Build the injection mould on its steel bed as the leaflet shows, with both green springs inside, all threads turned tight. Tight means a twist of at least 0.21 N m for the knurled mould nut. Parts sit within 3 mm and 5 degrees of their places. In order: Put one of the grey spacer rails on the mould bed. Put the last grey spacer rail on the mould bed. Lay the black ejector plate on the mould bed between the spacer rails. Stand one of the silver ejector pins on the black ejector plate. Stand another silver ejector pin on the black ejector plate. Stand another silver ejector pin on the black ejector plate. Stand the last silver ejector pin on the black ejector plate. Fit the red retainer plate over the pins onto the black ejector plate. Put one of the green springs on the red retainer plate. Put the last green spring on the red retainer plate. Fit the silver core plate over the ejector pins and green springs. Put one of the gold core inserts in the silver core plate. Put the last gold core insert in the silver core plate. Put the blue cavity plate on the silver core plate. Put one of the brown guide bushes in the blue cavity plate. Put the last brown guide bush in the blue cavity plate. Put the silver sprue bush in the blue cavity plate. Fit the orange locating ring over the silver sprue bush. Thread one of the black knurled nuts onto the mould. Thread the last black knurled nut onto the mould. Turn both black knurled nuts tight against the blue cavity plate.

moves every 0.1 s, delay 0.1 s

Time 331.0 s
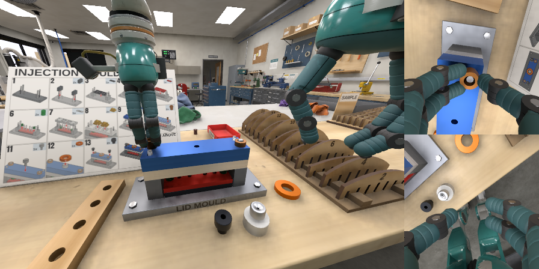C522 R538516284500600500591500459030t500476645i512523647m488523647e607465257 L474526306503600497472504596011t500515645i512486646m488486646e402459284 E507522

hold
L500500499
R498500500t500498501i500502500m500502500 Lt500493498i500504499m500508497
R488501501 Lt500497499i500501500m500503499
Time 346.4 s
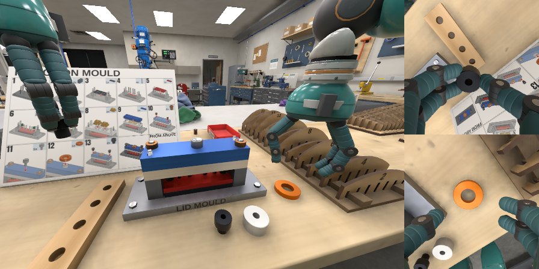C522 R547538305500600500590500457061t500460645i512538646m488538646e605476259 L444513296500600500417500556016t500516644i512482646m488483646e377449263 E507522

R494525503
R495532503
R498531501
R500526500
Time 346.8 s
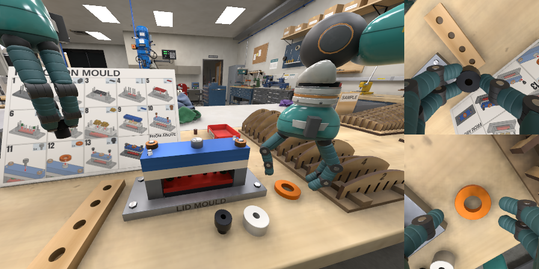C522 R545550306500600499590500457061t500460645i512538646m488538646e603483260 L444513296500600500417500556016t500516644i512482646m488483646e377449263 E507522

R500519500
R500509500
hold
R501504500 Lt500481492i500517493m500519492
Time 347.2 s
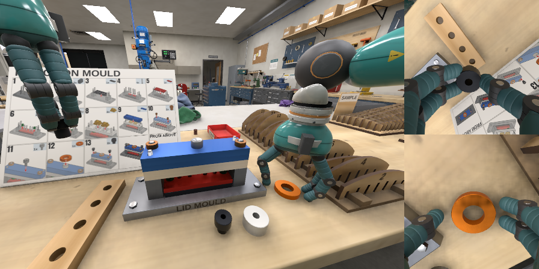C522 R545554306501600500590499457061t500460645i512538646m488538646e603485260 L444513296500600500417500556016t500516644i512482646m488483646e378450263 E507522

Rm500500501
Rt500504500i500496501m500496501
R501503500t500505500i500495501m500495501
R500502500t500505500
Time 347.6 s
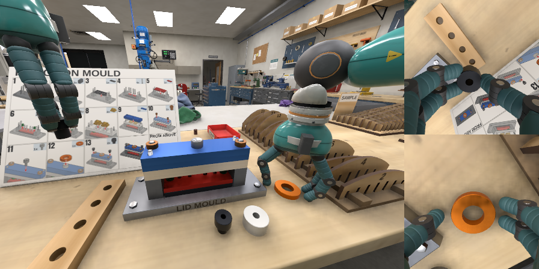C522 R545554306501600499590499457058t500462645i512537646m488537646e602485260 L444513296500600500417500556016t500516645i512483645m488484646e378450263 E507522

R500502500t500505500i500495500m500495500
Rt500505500i500495500m500495500
Rt500505500i500495500m500495500
Rt500505500i500495500m500495500
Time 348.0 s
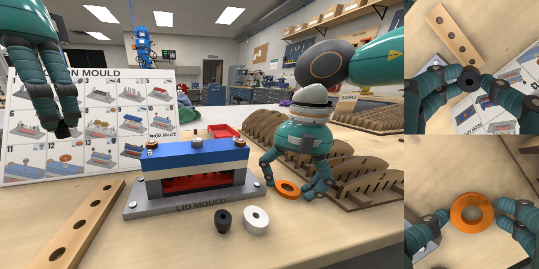C522 R545554306501600499590499457050t500468645i512535647m488535647e603485260 L444513296500600500417500556016t500516645i512483645m488484646e377450263 E507522

Rt500505500i500495500m500495500
Rt500505500i500495500m500495500
Rt500505500i500495500m500495500
Rt500500499i500495500m500495500
R499502500t500503499i500497499m500498499
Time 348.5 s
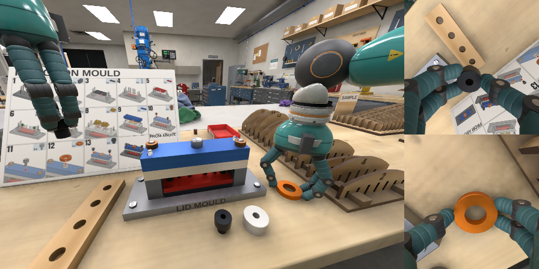C522 R545554306501600499590499457044t500472645i512532647m488533647e603485260 L444513296500600500417500556016t500516645i512483645m488484646e377450263 E507522

R499498500t500509498i500493499m500493499e502495499
R499494500t500515496i500490498m500490498
R501489500t500515496i500489498m500489498
R500489500i500488498m500489498
R500493500
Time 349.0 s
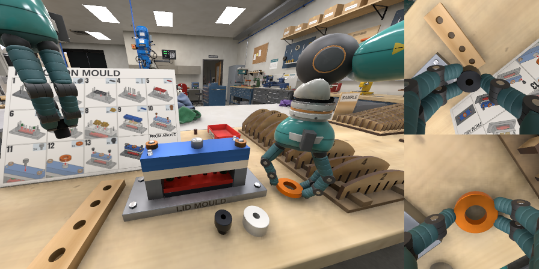C522 R545551306500600500590500457040t500474645i512532646m488532646e603482260 L444513296500600500417500556016t500516645i512483645m488484646e377449263 E507522

hold
Rm500489498
hold
R500498500
R500488500
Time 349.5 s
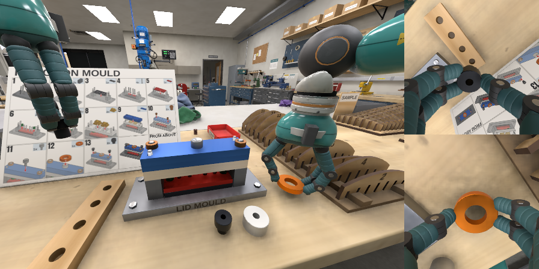C522 R545550306500600500590500457040t500474645i512531647m488532646e603482260 L444513296500600500417500556016t500516645i512483645m488484646e377450263 E507522

R500476500
R500462500
R499454499
R492451500
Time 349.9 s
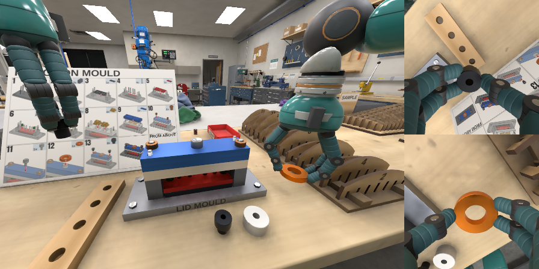C522 R545538306500600500590500457040t500474645i512531647m488532646e604474260 L444513296500600500417500556016t500516645i512483645m488484646e377449263 E507522

R482454500
R467466501
R456479502499501500500
R450490502499502500500
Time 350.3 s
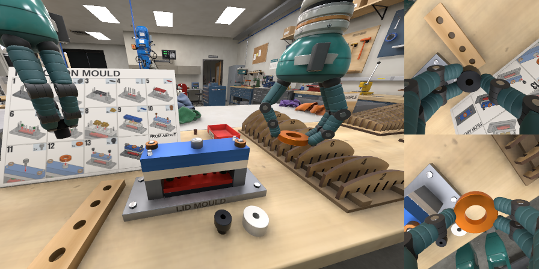C522 R535521306500600500590500457040t500474645i512531647m488532646e595468267 L444513296500600500417500556016t500516645i512483645m488484646e377450263 E507522

R450497502500502500500
R451501502 Lt500479491m500518493
R453501502500501500500
R456502501499502500500
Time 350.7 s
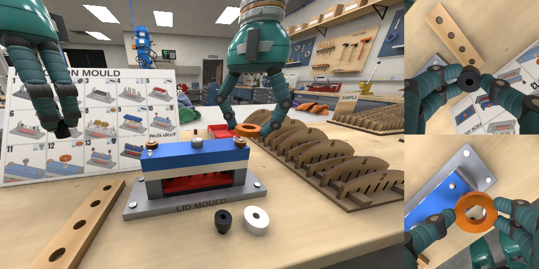C522 R513519307501600499589499455040t500474645i512531647m488532646e577467274 L444513296500600500417500556016t500516645i512483645m488484646e377449263 E507522

R460502501
R466502501500501500500
R474502501
R486501500
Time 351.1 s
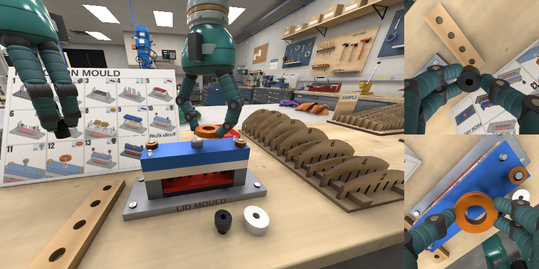C522 R497520308501600498588498453040t500474645i512531647m488532646e563467277 L444513296500600500417500556016t500516645i512483645m488483646e378450263 E507522

hold
hold
R499505501
R498510501
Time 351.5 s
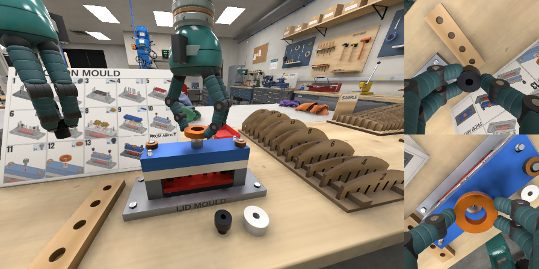C522 R495520308501600499588499453040t500474645i512531647m488532646e562467277 L444513296500600500417500556016t500516645i512483645m488483646e377450263 E507522

R498511500
R499507500
R500503500501500500500
hold
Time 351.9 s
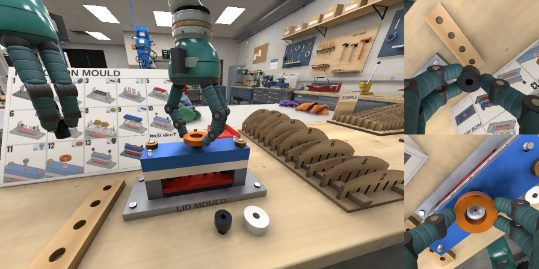C522 R494524308501600499588499453040t500474645i512531647m488532646e562469277 L444513296500600500417500556016t500516645i512483645m488483646e377450263 E507522

hold
R500506500
R500510500
R500508500
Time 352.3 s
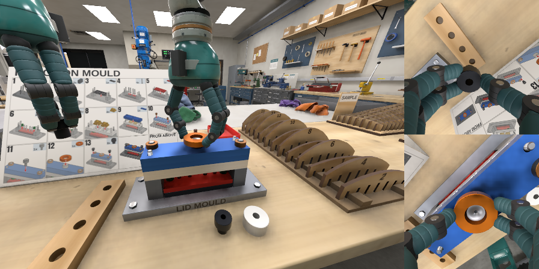C522 R495526308501600499588499453040t500474645i512531647m488532646e562470277 L444513296500600500417500556016t500516645i512483645m488483646e377450263 E507522

hold
hold
Rt500510497i500491498m500492499
Rt500504499i500497499m500497499
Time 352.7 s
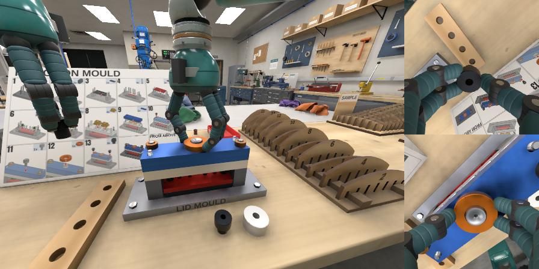C522 R495527308501600499588499453040t500474645i512531646m488532646e562471277 L444513296500600500417500556016t500516645i512483645m488483646e377450263 E507522

Rt500499500i500501500m500501500
Rt500498500i500502500m500502500
Rt500497500i500503500m500503500
Rt500496500i500504500m500504500
Rt500488500i500509500m500509500
Rt500486500i500509500m500510500
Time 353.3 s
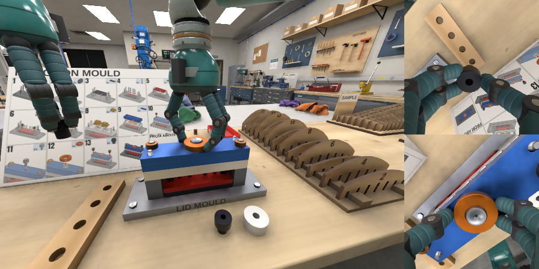C522 R494527308501600499588499453050t500469645i512535646m488536646e562471277 L444513296500600500417500556016t500516645i512483645m488483646e377450263 E507522

Rt500487500i500509501m500509501
Rt500496500i500507500m500507500
Rt500502500m500503500
Ri500504500m500496500
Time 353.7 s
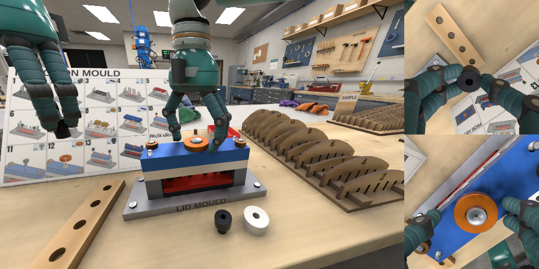C522 R494527308501600499588499453068t500458645i512543646m488545646e562471277 L444513296500600500417500556016t500516645i512483645m488483646e378450263 E507522

R500500500i500502501m500493500
R501493499500498500500
R501487497500495500500i500500501
R503489495500490500500i500495500m500498500
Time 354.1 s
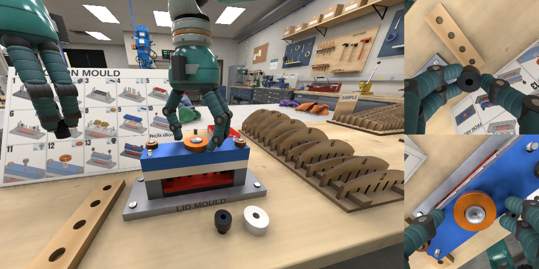C522 R495524308501600499590499456064t500461645i512545647m488539647e562469277 L444513296500600500417500556016t500516645i512483645m488483646e377449263 E507522

R504496492500485500500i500493500
R504500491500482501500
R504500491500481501500
R505500491500481500500
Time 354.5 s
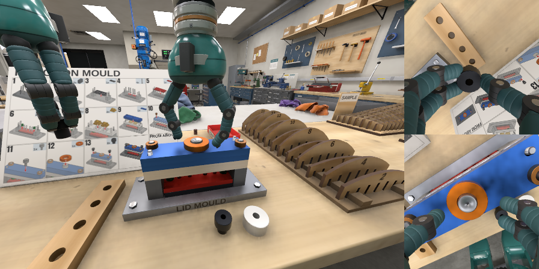C522 R496523304500600499598499480060t500461645i512538647m488538647e566469277 L444513296500600500417500556016t500516645i512483645m488483646e377450263 E507522

R505500491500482500500
R504500491500482500500
R504500491500481500500
R505500491500482500500
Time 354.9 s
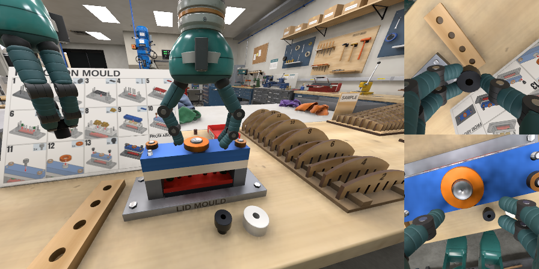C522 R498523300501600500600499508060t500461645i512538647m488538647e569469276 L444513296500600500417500556016t500516645i512483645m488483646e377450263 E507522

R505500491500482500500
R504500491500482500500
R504500491500481500500
R504501491500481500500
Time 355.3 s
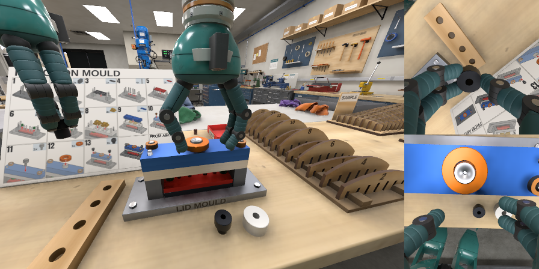C522 R500523296500600500594500535060t500461645i512538647m488538647e572469276 L444513296500600500417500556016t500516645i512483645m488483646e377450263 E507522

R504501490500482500500
R504502490500482500500
R505503491499482500500
R505505491499482500500
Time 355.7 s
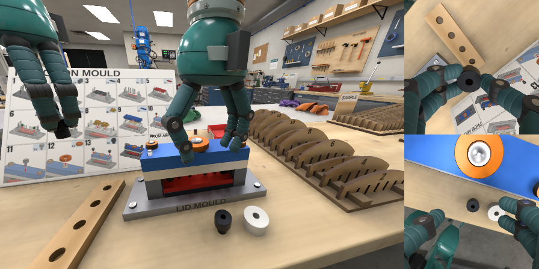C522 R502524292500600500581500559060t500461645i512538647m488538647e575470275 L444513296500600500417500556016t500516645i512483645m488483646e377450263 E507522

R505507491500481500500
R504508491501481500500
R504509491500482500500
R504510491500483500500
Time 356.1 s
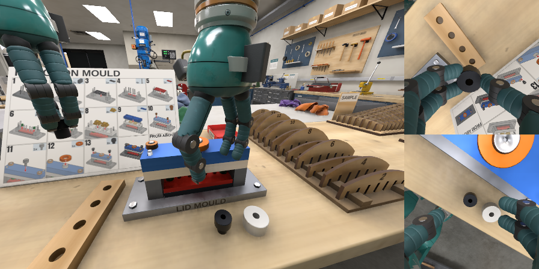C522 R504527288500600500561500579060t500461645i512538647m488538647e577472274 L444513296500600500417500556016t500516645i512483645m488483646e377450263 E507522

R504509492500484500500
R503507493500486500500
R502505495500490500500
R501503497500495500500 Lt500479490i500516494
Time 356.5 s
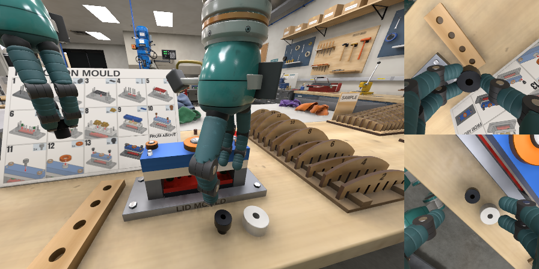C522 R505530285500600500544500590060t500461645i512538647m488538647e579474274 L444513296500600500417500556016t500516645i512483645m488483646e377450263 E507522

hold
hold
R502510499t500504500i500496500m500496500
R504520499t500508500i500493500m500493500
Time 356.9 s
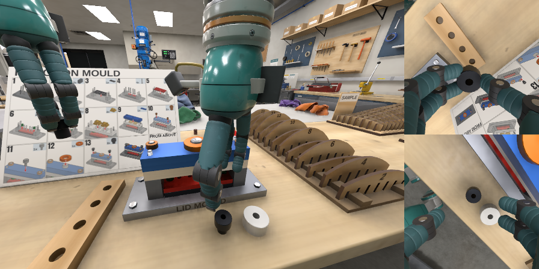C522 R506532285500600500543500590059t500461645i512537647m488537647e580475273 L444513296500600500417500556016t500516645i512483645m488483646e378450263 E507522

R504527499t500506499i500495499m500495499
R502530499t500502500i500497500m500497500
R500529499t500505500i500495500m500495500
R499525500i500495500
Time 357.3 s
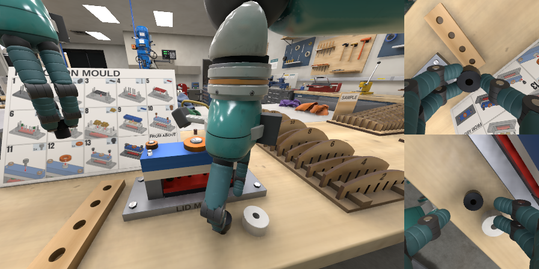C522 R507544284500600500543500590047t500467645i512532647m488532646e580482273 L444513296500600500417500556016t500516645i512483645m488483646e377450263 E507522

R500520500m500495500
R500515500t500507499i500494499m500495499
R501508500t500515496i500488497m500488497
Rt500504499i500497499m500497499
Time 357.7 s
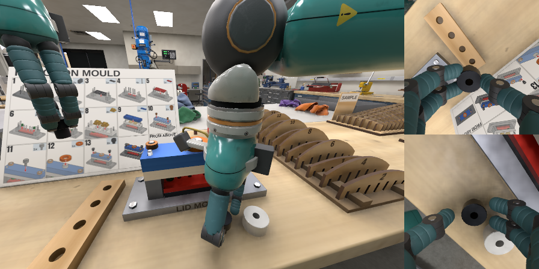C522 R507551284500600500543500590031t500476644i512524646m488525645e580485272 L444513296500600500417500556016t500516645i512483645m488483646e377450263 E507522

R500500500t500496501i500503501m500502501
Rt500491503
Rt500501502i500498501m500499501
Rt500503501
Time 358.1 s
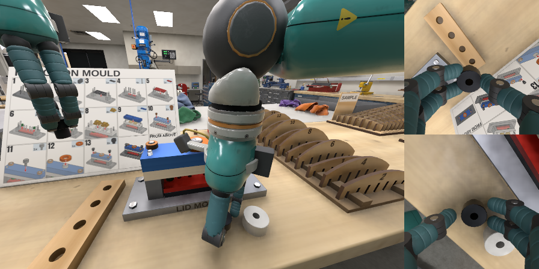C522 R507551284500600500543500590035t500473646i512526647m488526646e580485272 L444513296500600500417500556016t500516645i512483645m488483646e377450263 E507522

Rt500505500m500496500
Rt500506500i500495500m500496501
Ri500495500m500496500
Rt500506500i500495500m500495500
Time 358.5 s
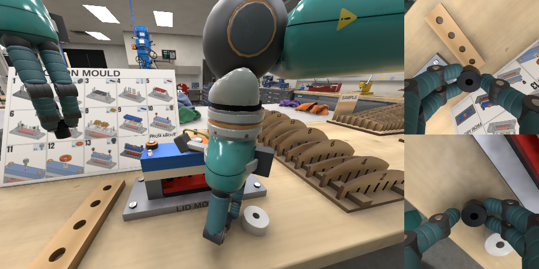C522 R507551284500600500543500590023t500480646i512520647m488521647e580485272 L444513296500600500417500556016t500516645i512483645m488483646e377450263 E507522

Rt500501500i500500499m500495500
Ri500500499m500495500
Rt500506498i500495499m500497499
Rt500515494i500488497m500492497
R500498500t500519492i500485496m500489495
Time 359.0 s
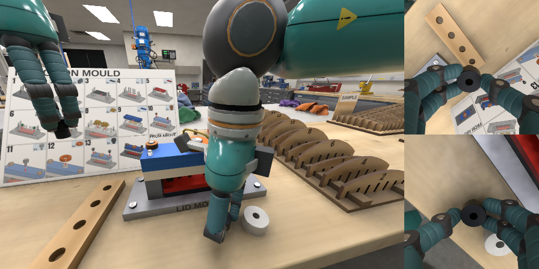C522 R507551284500600500543500590020t500481646i512519647m488518647e580485272 L444513296500600500417500556016t500516645i512483645m488483646e377450263 E507522

R500487500
R500473500i500485495m500489496
R500460500t500517493i500484494
R500451501500499500500t500518492i500483494m500488495
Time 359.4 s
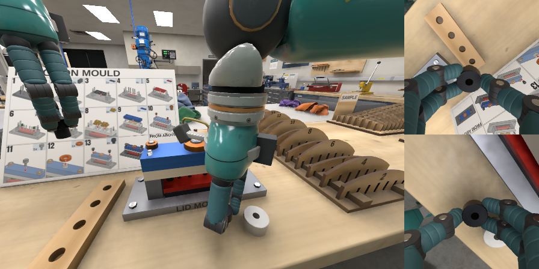C522 R507543284500600500543500590017t500484645i512519647m488517646e581480273 L444513296500600500417500556016t500516645i512483645m488483646e377450263 E507522

R501448505500495500500t500520491i500482493m500486495
R503451509500491500500t500522489i500480492m500484494
R505463514500487500500
R506476519500483500500
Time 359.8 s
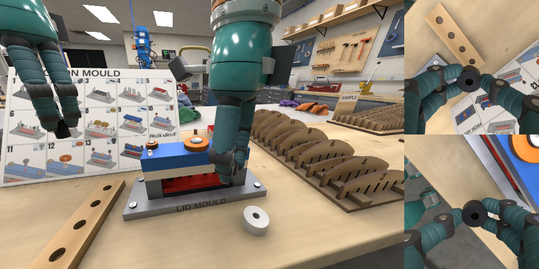C522 R508522287499600501534500594016t500484645i512519647m488516646e581468273 L444513296500600500417500556016t500516645i512483645m488483646e377450263 E507522

R506487521500481499500
R506493521500481499500 L502499501
R506497520500481500500 L511499501
R506498520501481500500 L524500502
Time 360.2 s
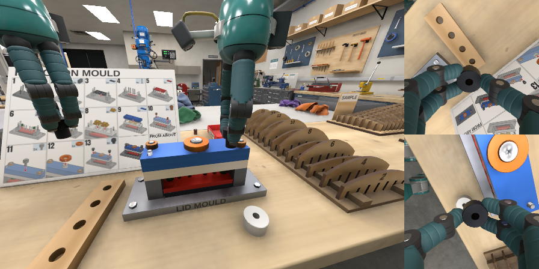C522 R510517296500600500507500600016t500484645i512519647m488516646e581466273 L445513297500600500417500556016t500516645i512483645m488483646e379450264 E507522

R507500520501481500500 L537501504e525499525
R506500520500481500500 L545501506500500499500e534499529
R506500520500482500500 L548503505e537501529
R506500520501482500500 L545505504
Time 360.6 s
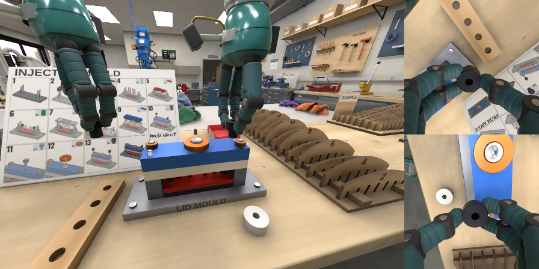C522 R513517304500600499479501598016t500484645i512519647m488516646e580467273 L461513298500600499417501556016t500516645i512483645m488483646e392450276 E507522

R506501520501482500500 L536505503
R505499519501482500500 L525504503
R504499515501485500500 L513503502
R503500510501490500500
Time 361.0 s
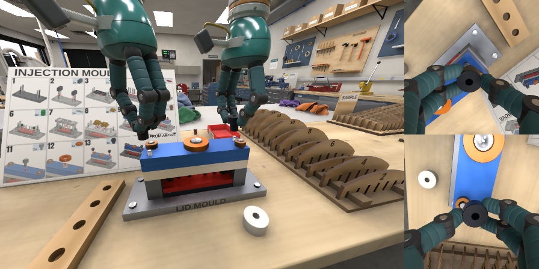C522 R515517313500600500454500589016t500484645i512519647m488516646e578467274 L475516300500600499417501556016t500516645i512483645m488483646e402451282 E507522

R502500505500495500500
hold
hold
L500500499499500500500
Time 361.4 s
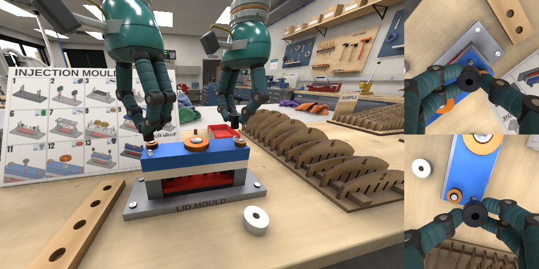C522 R516517315500600500448500585016t500484645i512519647m488516646e578467274 L475516300501600499417501556016t500516645i512483645m488483646e402451282 E507522

hold
L500499500
R500501500 L500500500
R501507500500500501500 L500505499501500500500
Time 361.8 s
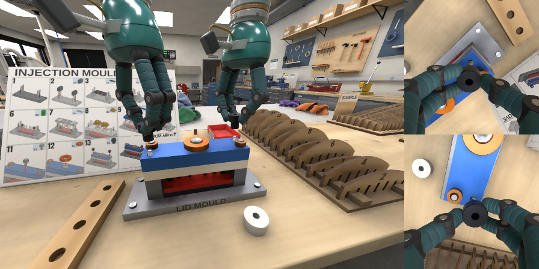C522 R516517315500600500448500585016t500484645i512519647m488516646e578467274 L475516299501600499417501556016t500516645i512483645m488483646e402451282 E507522

R503514500500500502500 L499511498502500500500
R503515500 L499512499
R502511500t500521490i500479491m500484493 L499509500501500500500
R500505500 L499508500
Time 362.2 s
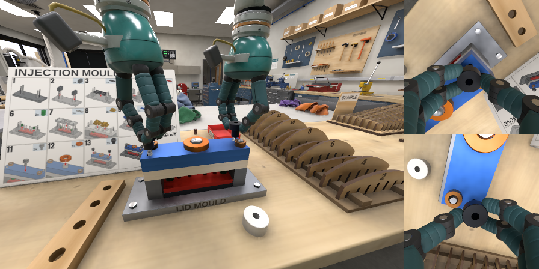C522 R517522315498600500448499585016t500484645i512519647m488516646e580470273 L475520299501600501417500556016t500516645i512483645m488483646e402453283 E507522

R500502499 L500507500
hold
L500502499
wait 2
R500501499500510500500 L500502499500510501500
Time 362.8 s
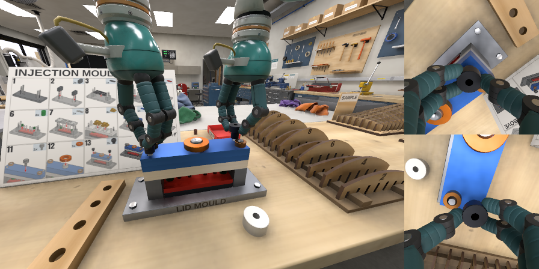C522 R517523315498600500448499586016t500484645i512519646m488516646e580470273 L475522299501600501417500556016t500516645i512483645m488483646e402454283 E507522

R500501499499522499500 L500502499499521501500
R499501498499536498500 L500502499499536501500
R498501498499548498500 L501502499499548500500
R498501499499555499500 L501502499499553500500e501503501
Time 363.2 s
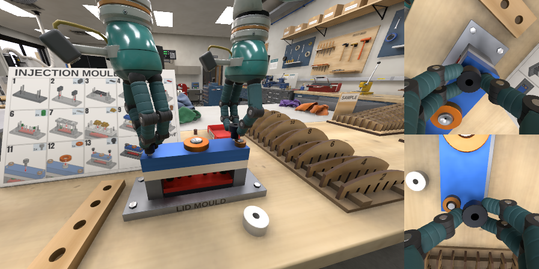C522 R517523315499600501485499599016t500484645i512518646m488516646e579470274 L475521299500600501445500583016t500516645i512483645m488484646e402456283 E507522

R498501499499557500500 L501502499500554501500i500515495
R499501500499556501500 L501502498500554501500
R499501500499556501500 L500502498499555501500
R499501500499557500500 L500502498499555500500
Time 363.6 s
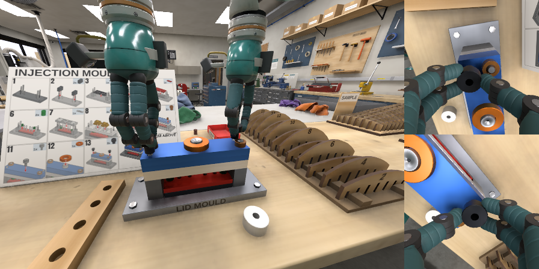C522 R516523314500600500562500578016t500484645i512518646m488516645e579470274 L476522300500600500521500598016t500516645i512483645m488484646e403457284 E507522

R499501501499556500500 L500502498500554500500
R499501501499556500500 L500502497500554501500e500502501
R500501501499557500500 L500502497499555501500
R500501502499557501500 L499502497499555501500
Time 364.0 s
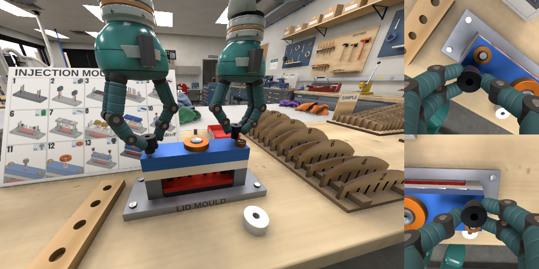C522 R515523315500600500600500507016t500484645i512518646m488515645e578470274 L476521299500600501584500554016t500516645i512483646m488484646e403458284 E507522

R500501502500557501500 L499502497499555500500
R501501502500556500500 L499502497499555501500
R501501502499556500500 L498503498499554501500e499502500
R502501501499557500500 L498503498500555500500
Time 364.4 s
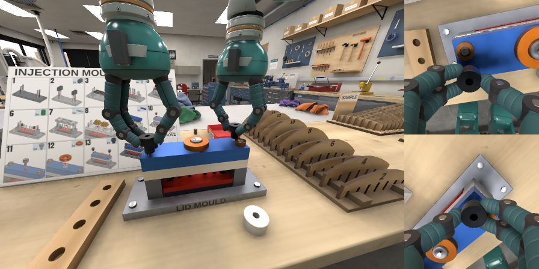C522 R515523316500600500573500431016t500483645i512518646m488515645e577470274 L476521299500600500597500476016t500516645i512483646m488484646e403460284 E507522

R502501501499556500500 L498502498500555500500
R502501501499556500500 L498502498499554501500
R503501501500557500500 L498502499499554501500
R503501500500557500500 L498502499499555501500e499502499
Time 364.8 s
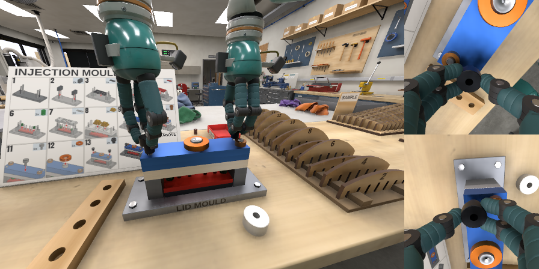C522 R516523316500600500498500400016t500483645i512518646m488515645e578470274 L476521298500600500550500413016t500516645i512483646m488484646e402462284 E507522

R503501500500556501500 L498502499500554501500
R503501499499556501500 L498503499500555501500
R503501499499556500500 L498503500499554501500
R503501499499556500500 L498502500499554501500
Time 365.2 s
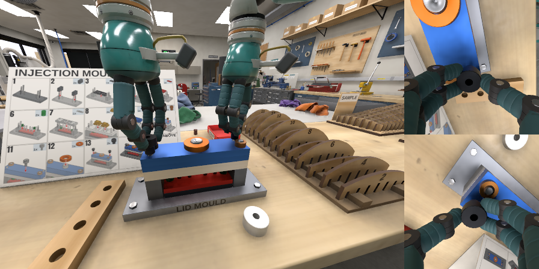C522 R516523316500600500425500434016t500483645i512517646m488515645e578470274 L475522298500600501472501404016t500516645i512483646m488483646e402463284 E507522

R503501498499556500500 L498502500499554500500
R502501498499556501500 L499503500499554500500e499502500
R502501497499553500500 L499502500500551501500
R502501498500534500500 L499502500500533501500
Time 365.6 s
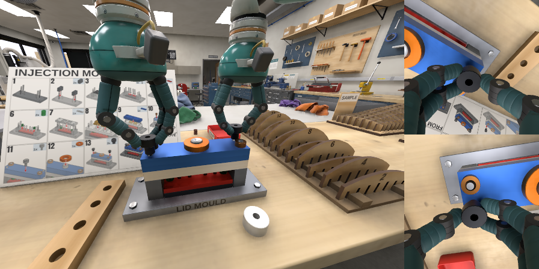C522 R517523316500600500400500509016t500484645i512518646m488516645e579470274 L475522299501600500412501452016t500516645i512483646m488483646e401464284 E507522

R501501498500513500500
hold
R501501499
Rt500517493i500485495m500489496 Lt500484493i500512496m500514495
